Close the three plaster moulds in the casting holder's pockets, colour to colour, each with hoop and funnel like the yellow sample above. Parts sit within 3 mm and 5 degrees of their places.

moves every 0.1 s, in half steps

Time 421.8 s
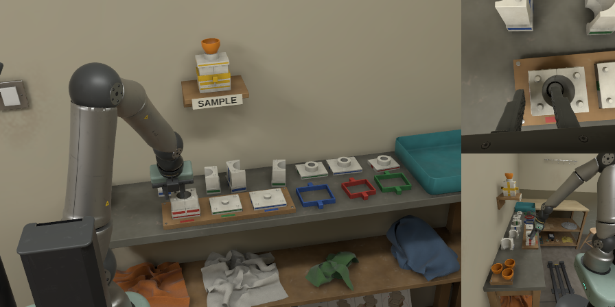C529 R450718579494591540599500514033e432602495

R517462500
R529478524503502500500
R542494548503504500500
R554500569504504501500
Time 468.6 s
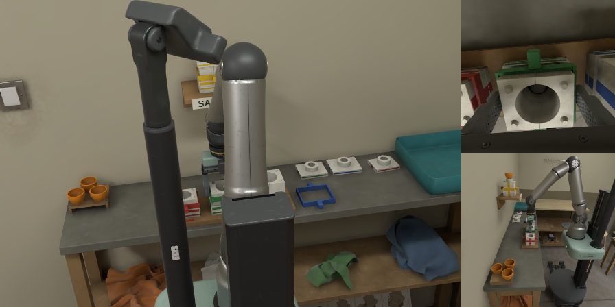C529 R485724585500600500599500514089e502604520

R500528500
R500514500
hold
hold
R500502500500500500521
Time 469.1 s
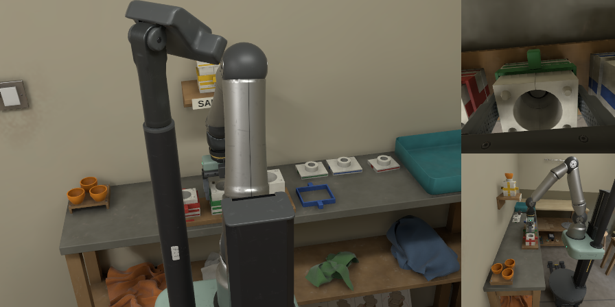C529 R485726585500600500599500514089e502604522

R500498500
R500482500
R502462501
R508440503
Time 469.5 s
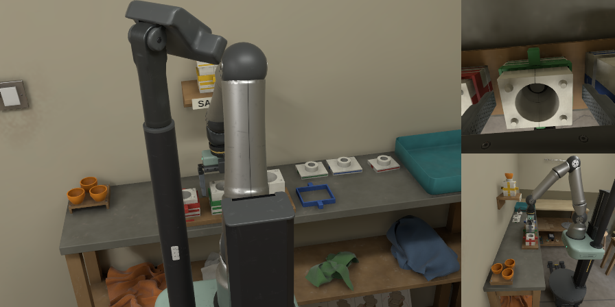C529 R486720586500600500599500514110e502603519

R514426508
R528414516
R546412521
R573432516
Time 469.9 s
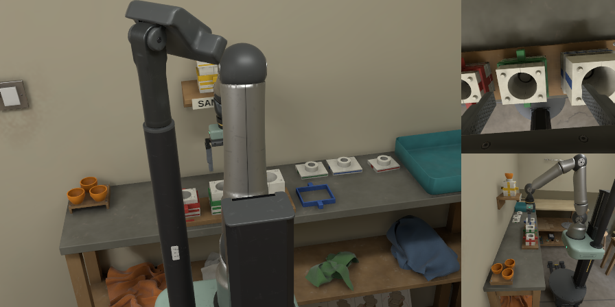C529 R494702589500600501599500514110e501601510

R594456507
R608474502
R613486498
R616498498
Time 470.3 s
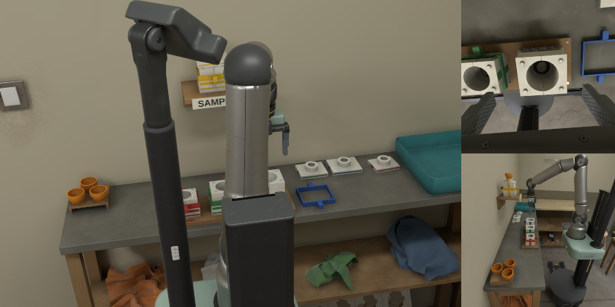C529 R518696589499600500599500514110e504600507

R615508502
R608528505
R600550506
R585570510
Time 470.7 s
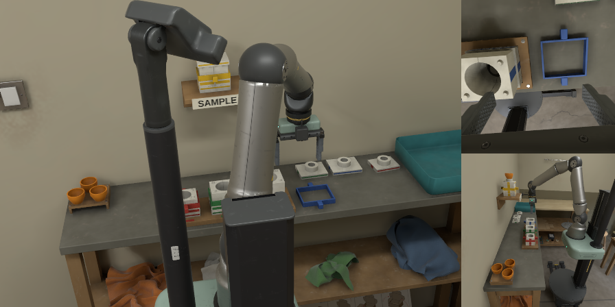C529 R538703590499600500599501515110e512603514

R569584514
R551584515
R535574513e541526542
R521556508
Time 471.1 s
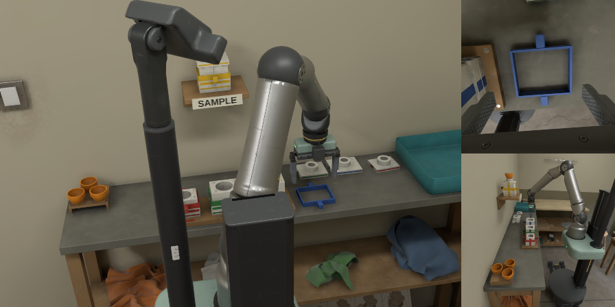C529 R551722593499600500599501514110e522609525

R514536505
R505516504
R502504501
hold
R500500500
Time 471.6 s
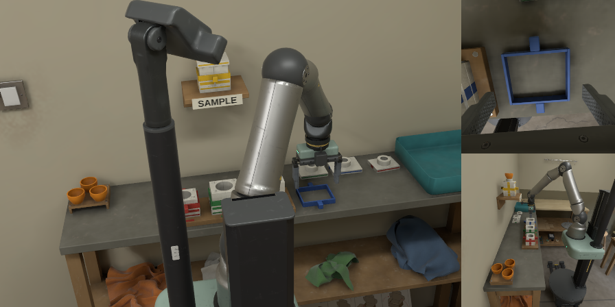C529 R552725594500600500599500514110e524610528

R499502502
R499514504498502499500
R499528509
R497540510
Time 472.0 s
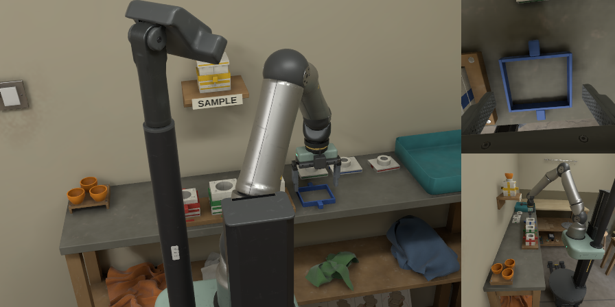C529 R552729595500600499599500514110e525612531

R500542507
R500538503
R500528500
R500514500
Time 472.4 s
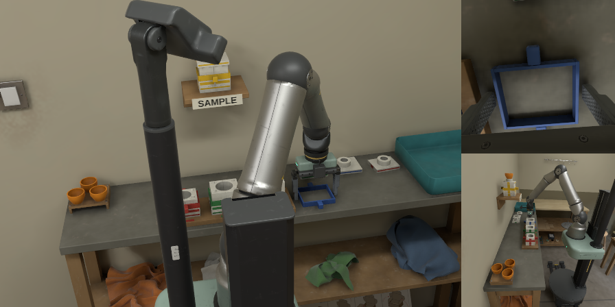C529 R552737596500600499599500513110e527615535

R500504500
hold
hold
R500500500500500500478
hold
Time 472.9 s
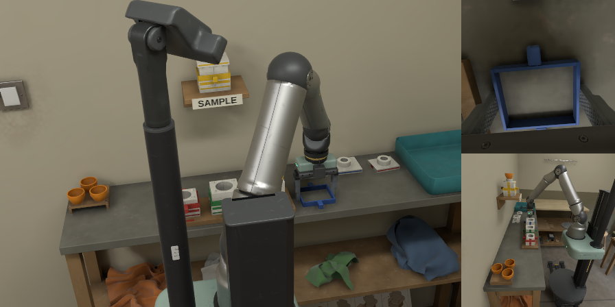C529 R552737596500600499599500513097e527615535

hold
hold
R500496500
R500484500
R497466500
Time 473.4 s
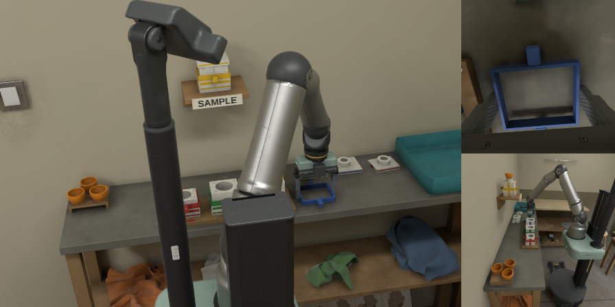C529 R552734596500600499599500513097e527615535

R491446499
R485430497
R478412493
R469404492
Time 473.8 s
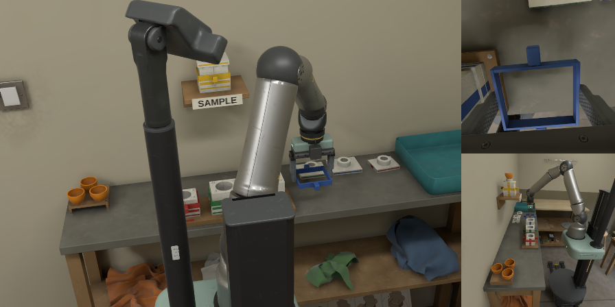C529 R548717595500600500599500513097e521609527

R449416485
R428438480
R411464477
R404486479
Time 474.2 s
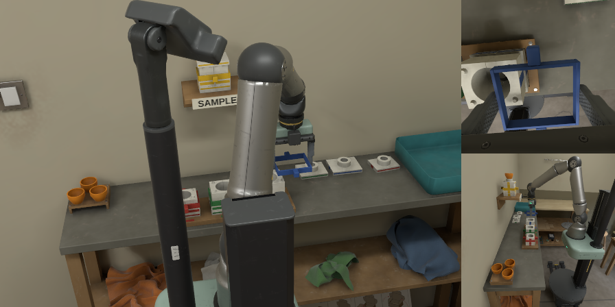C529 R531706590501600500599499513097e511603515

R413506486
R429516495
R449518502
R468514504
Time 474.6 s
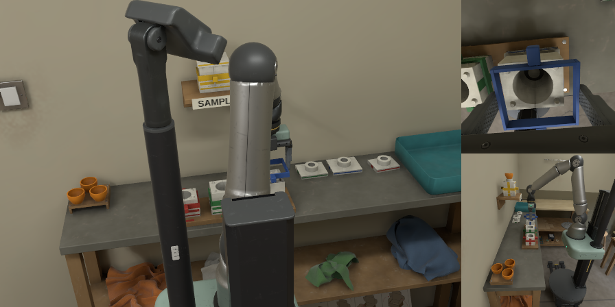C529 R517709589501600499599500513097e507602513

R485508504
hold
hold
hold
R500508500
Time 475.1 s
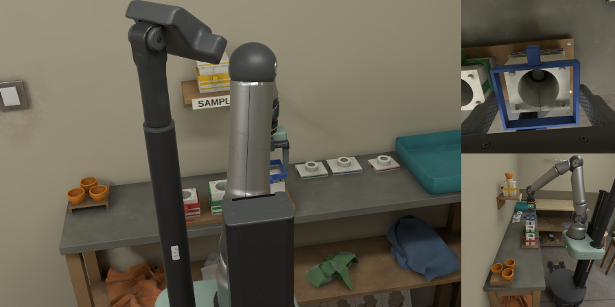C529 R516709590500600499599500513097e507602514

R503518500
R503524500
R500526500
R498532499
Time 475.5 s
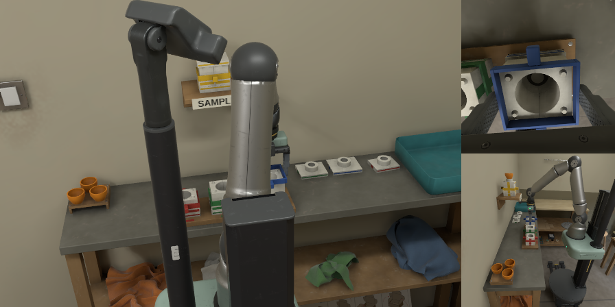C529 R516714589500600499599500513097e508603517

R500538500
R500542500
R500540500
R500532500
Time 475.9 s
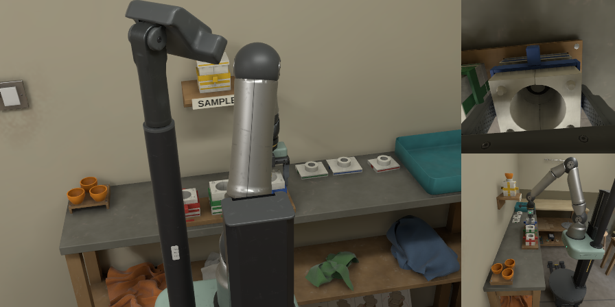C529 R516723589500600499599500513097e509605522

R500522500
R500512500
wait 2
R500500500
hold
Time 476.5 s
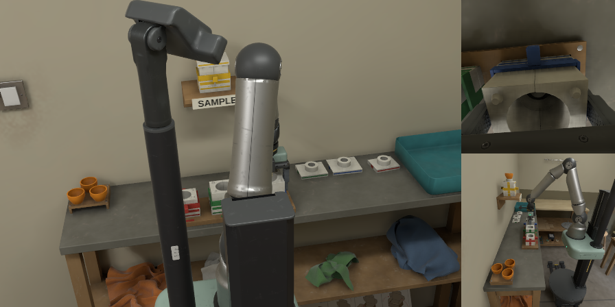C529 R516726589500600499599500514097e510606524

hold
hold
R500500500500500500513
hold
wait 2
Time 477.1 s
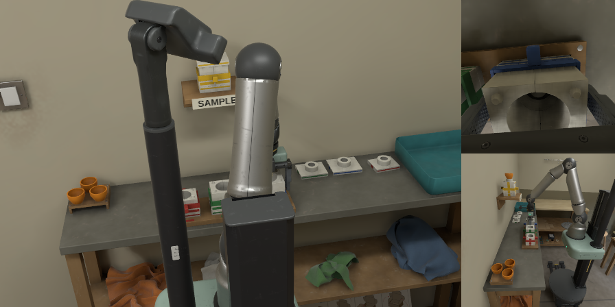C529 R516726589500600499599500514110e510606524

R500494500
R500478500
R503456500
R507434500
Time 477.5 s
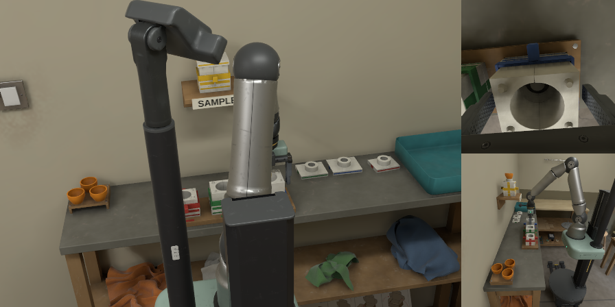C529 R517719589500600499599500513110e509604521

R514418501503500500500
R529410501504500501500
R547416507506498502500
R568448522509498501500
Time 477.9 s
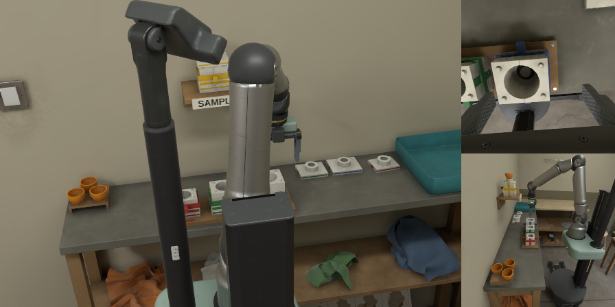C529 R523702590500600503599500514110e507601510

R586478535509498501500
R600502543509498501500
R606512548510498503500
R606514548512498501500
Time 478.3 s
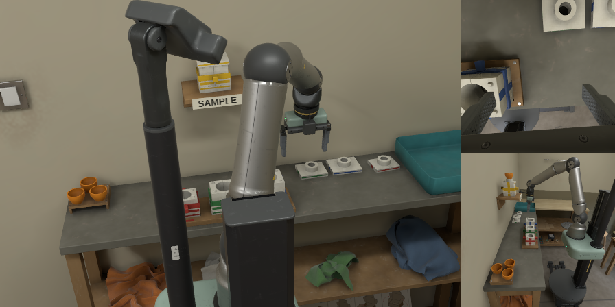C529 R547701601498599511599501516110e514604517

R608514549512498501500
R606516548512496501500
R609518547513496502500
R607520546513498502500
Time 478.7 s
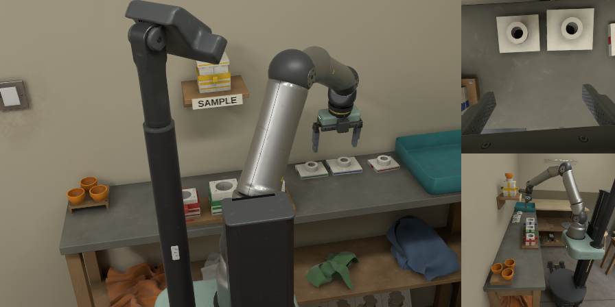C529 R571704611495598520598501519110e528611527

R606522548512498501500
R605526547512498501500
R606530545514498501500
R604532544514498501500
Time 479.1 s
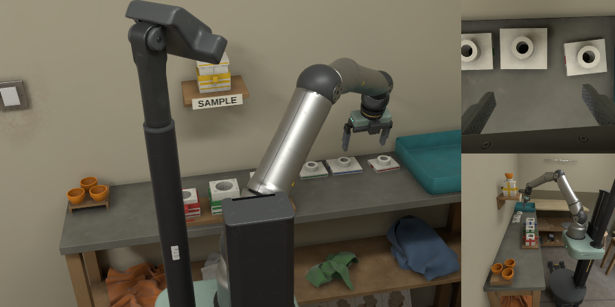C529 R591709620494596527598501520110e543623536

R598532542513498502500
R586530538512498501500
R570526529510498500500
R548520523507498500500
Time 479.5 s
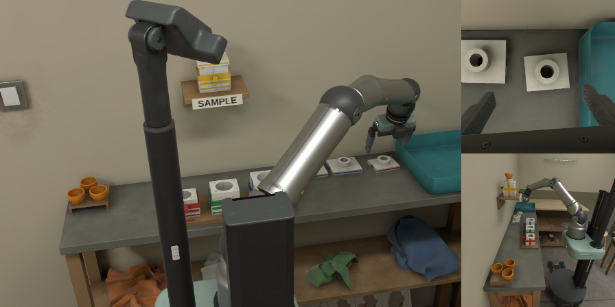C529 R612716628492593535597500522110e557639541

R529512514
R512504507503500500500
hold
hold
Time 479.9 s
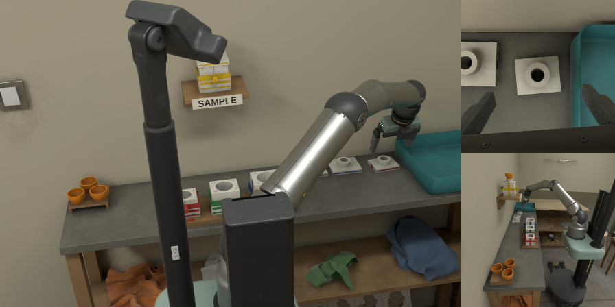C529 R614717629492593536597500523110e560644542

hold
R500500500500500500460
R500500500500500500460
R500502500500500500464
hold
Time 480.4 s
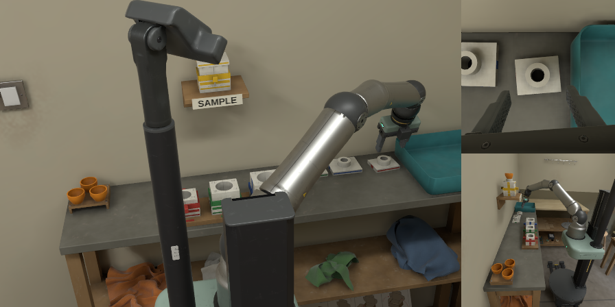C529 R614717629492593536597500523065e560644542

R499504502
R497516508
R495530514
R496542519
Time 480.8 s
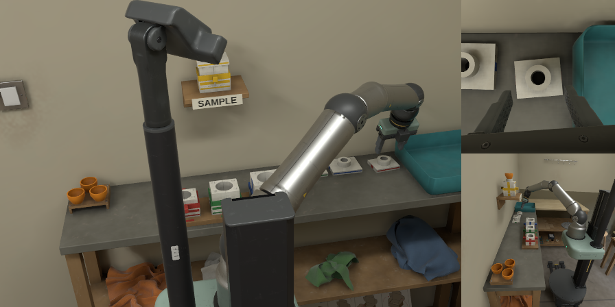C529 R614721631492593536597500523066e560645544

R495546521
R496544519
R495536516
R496530512
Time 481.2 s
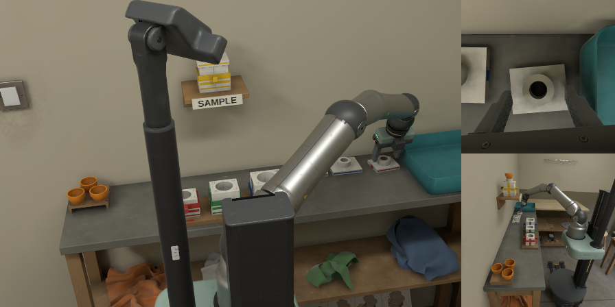C529 R613730635492593536597500523066e561651547

R499520509
R500510503
hold
hold
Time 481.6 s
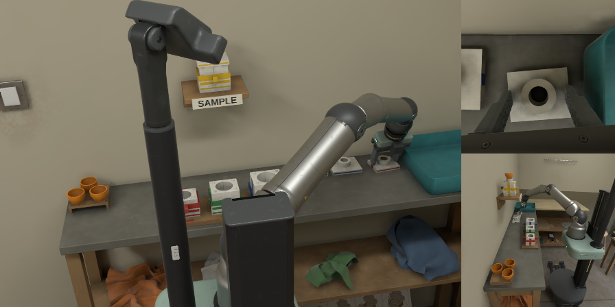C529 R612733636492593536597500523066e562653548

R500498500500500500466
hold
hold
R500500500
hold
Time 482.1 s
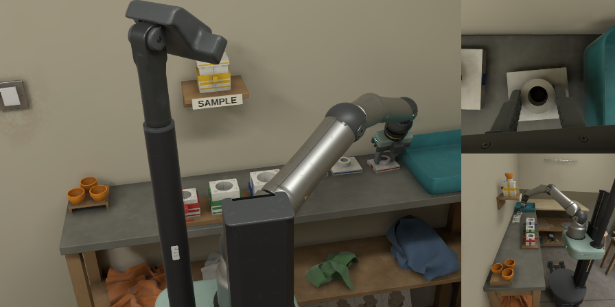C529 R612733636492593536597500523041e562653548

R498486499
R492468497
R467456488
R439458478
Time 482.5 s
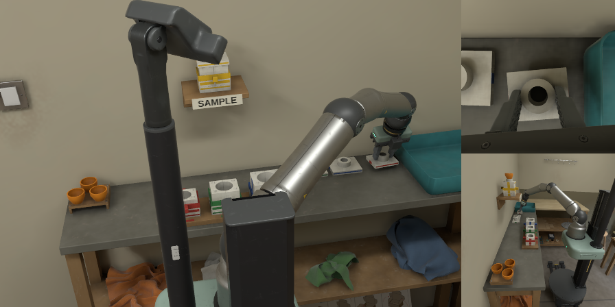C529 R609728635492593536597500523041e559647546

R416454469500502500500
R403452464
R397450462499502502500
R397452462499504502500
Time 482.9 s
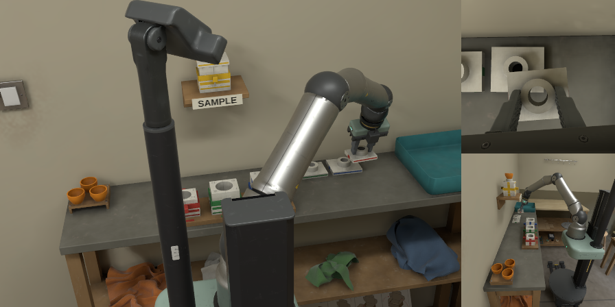C529 R589717628493593537598500521041e547627537

R394456462
R391460463
R390468464499502502500
R390472464
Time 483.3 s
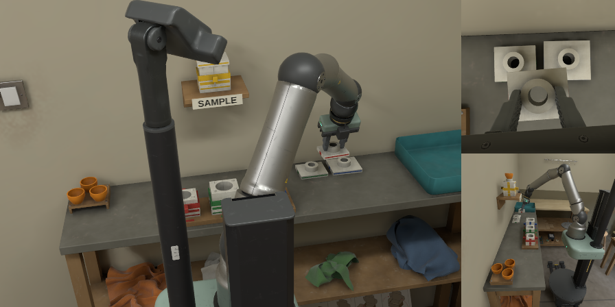C529 R565709619493593537598500519041e531612527

R387478465
R387484465500500500500
R387490465
R384494465
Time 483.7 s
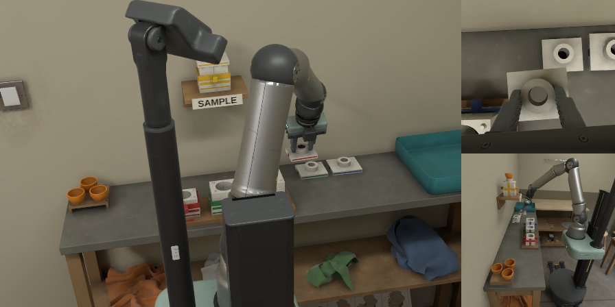C529 R540705611494592537598500518041e516604517

R385496468
R385498468499500502500
R386498466
R386498466
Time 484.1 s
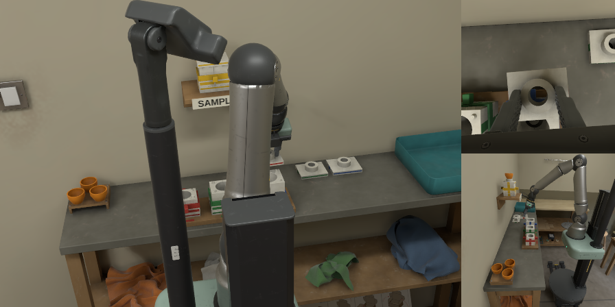C529 R515704604493593537598500518041e506600507

R385498468
R383498467
R384500465500502500500
R386502463
